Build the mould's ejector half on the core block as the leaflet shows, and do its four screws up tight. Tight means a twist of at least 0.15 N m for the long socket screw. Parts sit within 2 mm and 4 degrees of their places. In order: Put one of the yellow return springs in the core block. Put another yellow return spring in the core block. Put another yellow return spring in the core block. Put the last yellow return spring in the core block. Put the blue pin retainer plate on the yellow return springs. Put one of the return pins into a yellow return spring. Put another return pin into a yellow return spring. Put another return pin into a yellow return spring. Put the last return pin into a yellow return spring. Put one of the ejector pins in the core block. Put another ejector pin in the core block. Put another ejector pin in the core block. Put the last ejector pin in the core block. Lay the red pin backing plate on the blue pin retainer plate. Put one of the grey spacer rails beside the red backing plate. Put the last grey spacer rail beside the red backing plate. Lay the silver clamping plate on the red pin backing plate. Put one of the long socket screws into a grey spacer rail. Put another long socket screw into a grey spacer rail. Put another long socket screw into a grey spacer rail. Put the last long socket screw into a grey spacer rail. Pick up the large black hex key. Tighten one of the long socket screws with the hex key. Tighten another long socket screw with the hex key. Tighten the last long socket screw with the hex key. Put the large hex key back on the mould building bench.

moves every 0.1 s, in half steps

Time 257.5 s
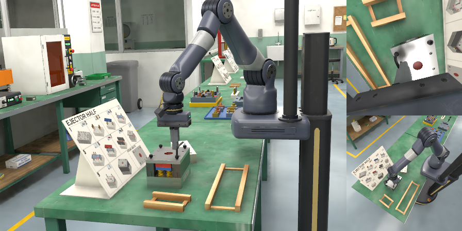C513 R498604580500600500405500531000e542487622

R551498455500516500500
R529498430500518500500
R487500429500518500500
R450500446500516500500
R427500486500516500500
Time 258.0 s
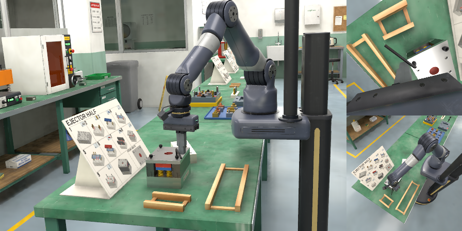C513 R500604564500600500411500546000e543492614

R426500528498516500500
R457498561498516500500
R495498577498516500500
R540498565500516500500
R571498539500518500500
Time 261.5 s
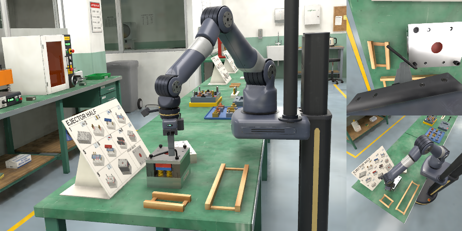C513 R493605564500600501501499600000e539496615

R479498532
R490498527500502500500
R497498521
R498498517
R497498513
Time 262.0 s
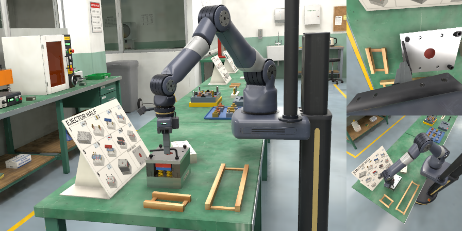C513 R489604570500600499506501600000e537494617

hold
hold
R501482498501502498500
R506464488501502496520
R517460494501502494500
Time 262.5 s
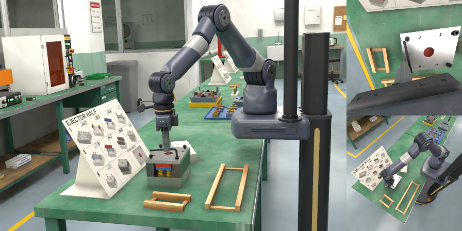C513 R489602570502600499508501600000e538494618

R530474505500502492500
R536488514500504492500
R537502516501502494500
R523516511
R509526504
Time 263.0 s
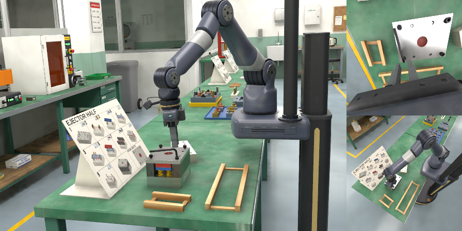C513 R497599571508600499510500600020e540490619

R502530501
R500528502
R503516503
hold
hold
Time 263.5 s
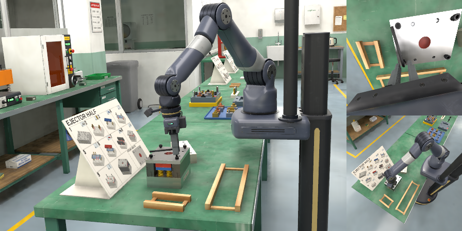C513 R497605572508600500510500600020e539493618

R500498500498502500496
hold
R500498502500500500500
hold
hold
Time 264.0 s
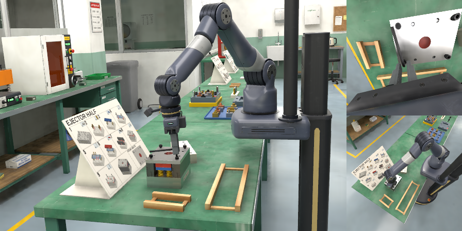C513 R497605572508600499510500599016e539493618

R502500501500500500496
hold
R500498502500500500497
hold
R500498502500500500497
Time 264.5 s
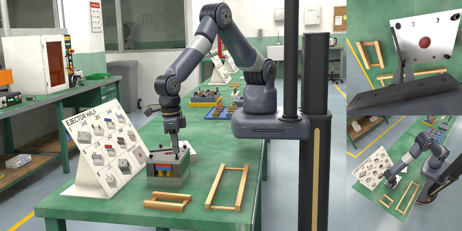C513 R497605572508600499510500599008e539493618

hold
hold
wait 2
R500488502500498500506
R497476503499494502500
R474470510499484504500
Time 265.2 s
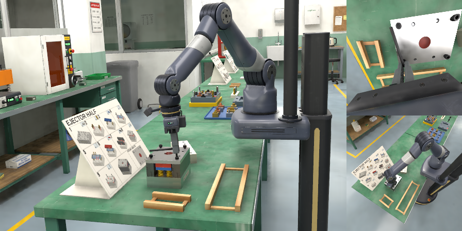C513 R497603571508600499508500600006e539492618

R446476517499476506500
R423492522500470508500
R413498524500468510500
R429504521500474508500
R454508515499482504500
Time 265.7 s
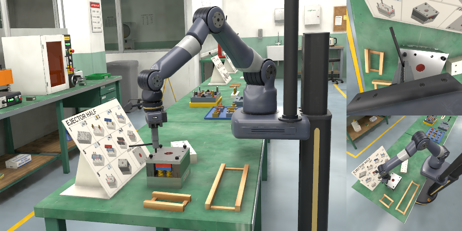C513 R478601577501600500483500599006e532496621

R479506507
R495502503500498502500
hold
hold
R502498500500500500490
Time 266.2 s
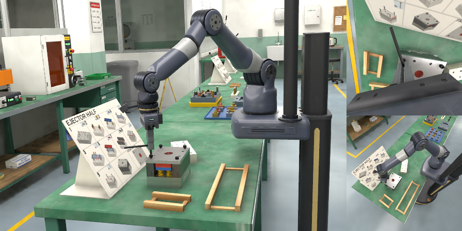C513 R475602577500600500479500598006e531497622

hold
hold
hold
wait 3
R500498502498498500500
R500498502498496500500
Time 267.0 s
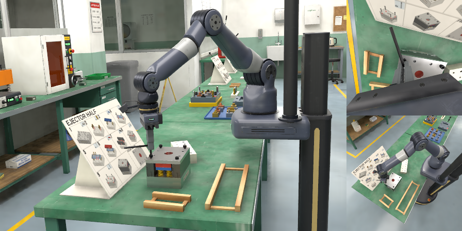C513 R475602577500600500478500598005e531498622

R502500501500496500500
R502500501500496500500
hold
R500500502
hold
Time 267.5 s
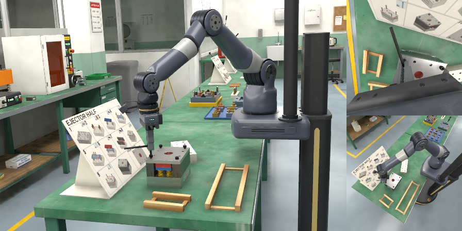C513 R475602577500600500476500597005e530498622

R502500501500504500500
R502500501500506500500
R502502501500508500500
R502502501500508500500
R502502501500506500500
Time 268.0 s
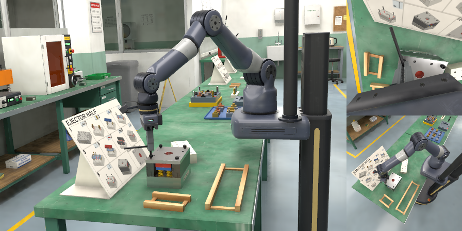C513 R475603577500600500482500598005e530498621

hold
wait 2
R502500501
R502504501
hold
hold
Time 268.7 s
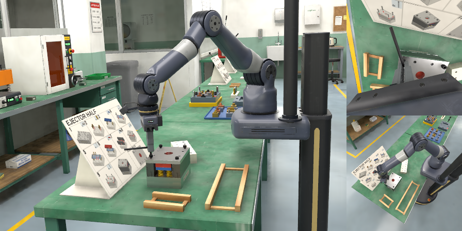C513 R475604577500600500482500598005e530498621

R502500501500500500515
R502500501500500500510
hold
hold
R505498503
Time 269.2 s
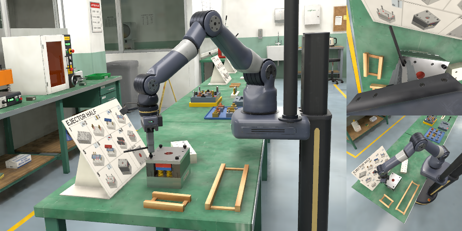C513 R475604577500600500482500598015e530499621

R525498500
R538498495500500500485
R514498470
R476498450
R454500461
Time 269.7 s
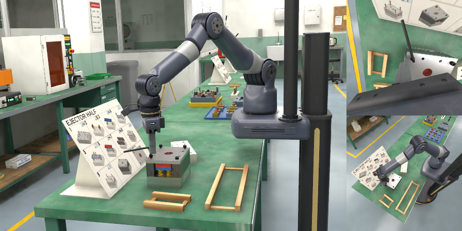C513 R476604570500600500482500598000e531501618

R454500488
R472498502
hold
hold
hold
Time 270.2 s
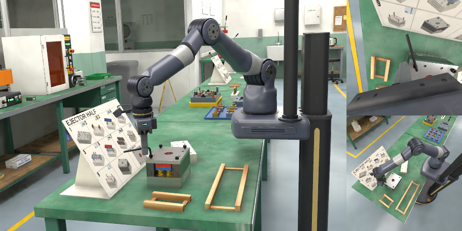C513 R471604569500600500482500598000e528506617

R489498515500492500500
R478498530500482500500
R481498550498478500500
R498498562498478500500
R530498565500480500500
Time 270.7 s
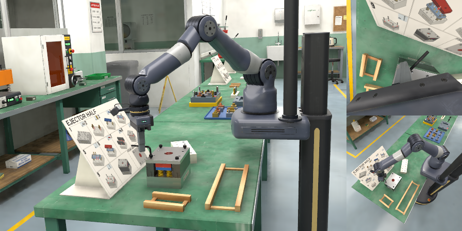C513 R468604581500600499466501594000e526503622

R561498551502480500500
R577496513500480502500
R573498471500480500500
R541498437502480500500
R501500426500480500500
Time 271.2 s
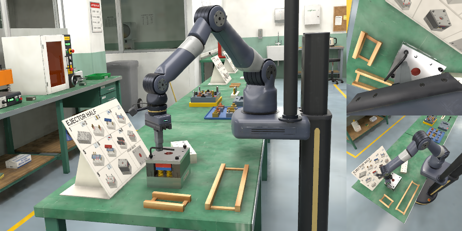C513 R482604575499600500449500586000e534494621

R460500442500478500500
R432500471500480498500
R427498515500480498500
R445498554498480500500
R485498575499480502500
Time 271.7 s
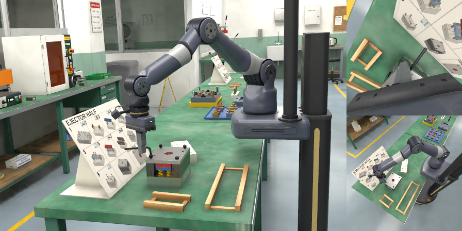C513 R468604575500600500434500575000e526505620

R526498576500480500500
R562496547500478500500
R580498508500478500500
R569498463500480500500
R540498433500480500500
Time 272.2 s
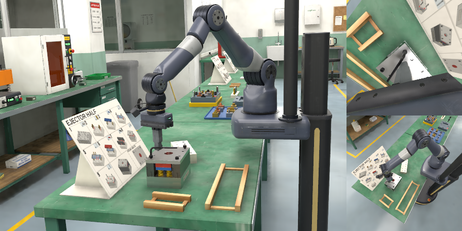C513 R482604579500600499420500560000e533494623

R493500426500480500500
R453500441500480500500
R429500480500480500500
R427500521500480500500
R450498559500478500500
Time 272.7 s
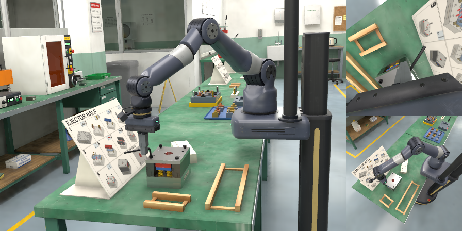C513 R470604572500600500411500545000e527505618

R487498577498478500500
R534496568498480500500
R568498546500480500500
R578498498502480500500
R567498460502480500500
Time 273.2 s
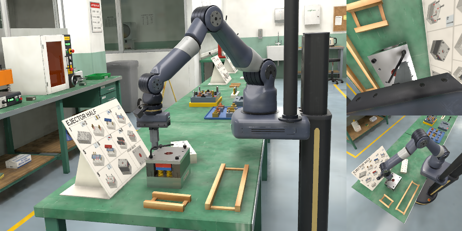C513 R479604584500600500403500526000e532494624

R529498432500480500500
R489500427500480500500
R451500448500480500500
R428500482500478500500
R431498529498478500500
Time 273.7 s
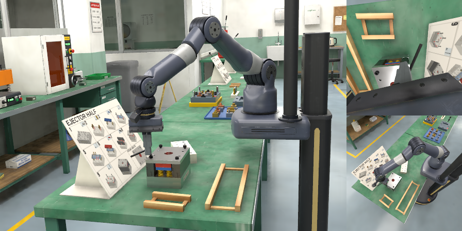C513 R471605570500600500400500504000e529504617

R453498562498480500500
R497498577498480500500
R537498569500480500500
R568496535500480500500
R579498496500480500500
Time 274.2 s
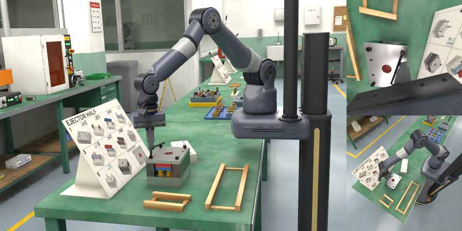C513 R475604585501600499401500487000e530496625

R563498463502478500500
R534498445502478500500
R508500445500480500500
R491500453498482500500
R482498467498488500500
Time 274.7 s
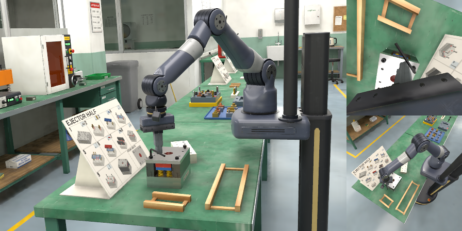C513 R482605572500600500405500468000e533497618

R481498482
R485498489500500500500
R488498493
hold
hold
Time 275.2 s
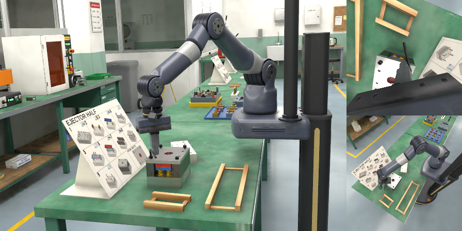C513 R479605570501600501406501467000e532501617

hold
R507482503501500504500
R513464511503502505520
R503460522507504503500
R486470528507504503500
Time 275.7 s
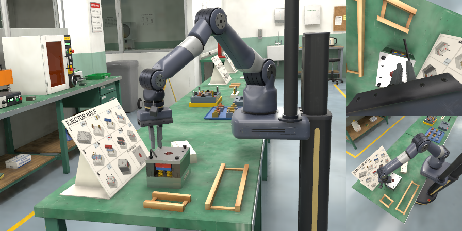C513 R480599572499600504405500468013e534497618

R474486529507502503500
R473500527507502503500
R484518518
R496526509
R503530503
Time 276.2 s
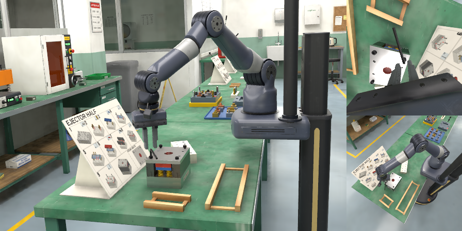C513 R475602577498600508405500470020e531499619

R502528501
R502516501
R502504501
hold
R502498500500500500496
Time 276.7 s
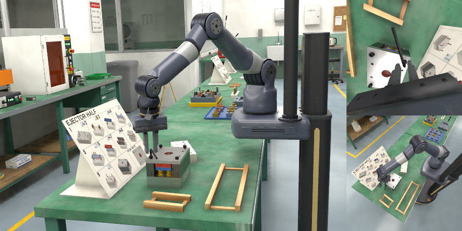C513 R475605577498600508405500470020e531501618

hold
R500498502
R501498504500500500496
hold
R502498501500500500497
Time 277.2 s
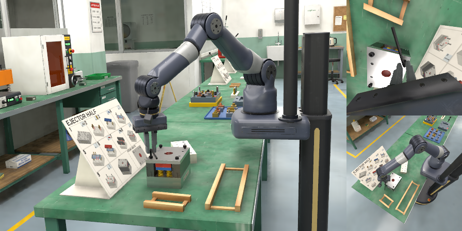C513 R475605577498600508405500470012e530501618

hold
R502500501498500500497
hold
hold
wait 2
R502490501500502500506
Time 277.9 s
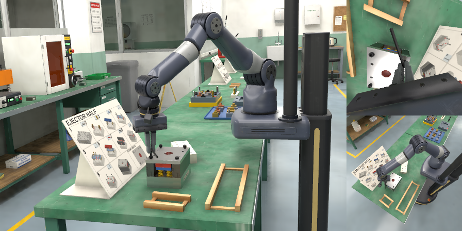C513 R475605577498600507405500470006e531500618

R503480503500506500500
R505474511500516500500
R507478523498526499500
R512486540496532499500
R515494554496536499500
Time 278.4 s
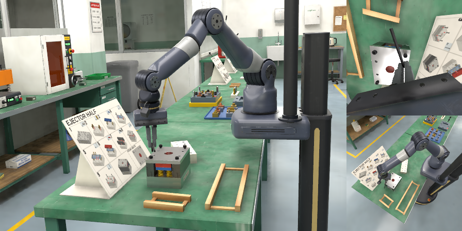C513 R477600582499600506401500487006e532496622

R516496558496538499500
R516498558496538501500
R516498560496538501500
R516498560496538501500
R516498558496538501500
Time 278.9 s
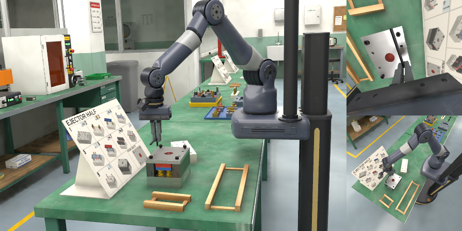C513 R480600597501600502403500523006e534487632

R515498556496536501500
R512502542498526500500
R508508527500518500500
R504506516
hold
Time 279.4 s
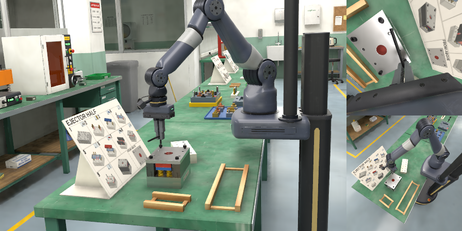C513 R482602607501600500410501544006e534484637

hold
R502498500
R502498500499500502490
hold
hold
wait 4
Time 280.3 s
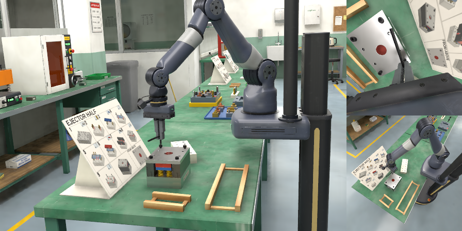C513 R483602607500600500410500544005e535484637

R500500502500498500500
hold
R502500501500496500500
R502500501
R502500501500496500500
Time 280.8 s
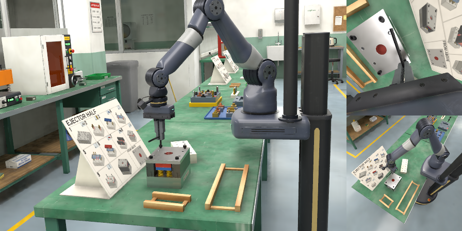C513 R483602607500600500409500542005e534484637

R500500502
R500500502500500500500
R500502502500504500500
R502502501500508500500
R502500501500510500500
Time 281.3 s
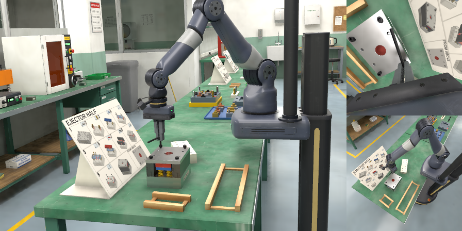C513 R482603607500600500411500545005e534485637

R502502501500508500500
hold
R502500501500502500500
R502498501
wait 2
R502500501
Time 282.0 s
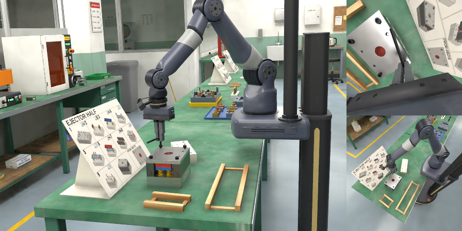C513 R482603607500600500412500548005e534485636

R500502502
hold
R502500501
hold
hold
R502498501500500500514
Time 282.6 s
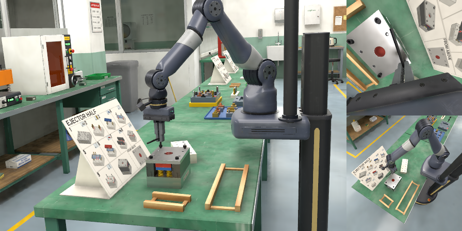C513 R482604607500600500412500548006e534485636

R500498502500500500510
hold
hold
R505500505
R519500520
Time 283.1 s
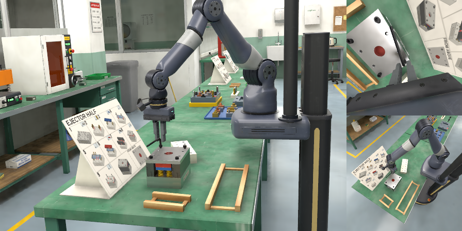C513 R483604608500600500412500548015e534485636

R531498528498500500485
R533498492
R525500449
R504500439
R484498457
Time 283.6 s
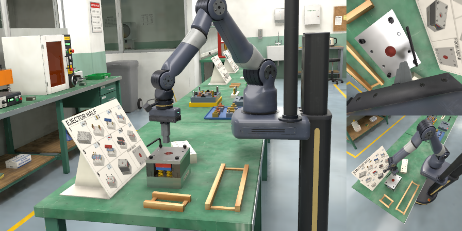C513 R487604601500600500412500548000e536484634

R485498479
hold
hold
hold
R482498500500508500500
R464500502500514500500
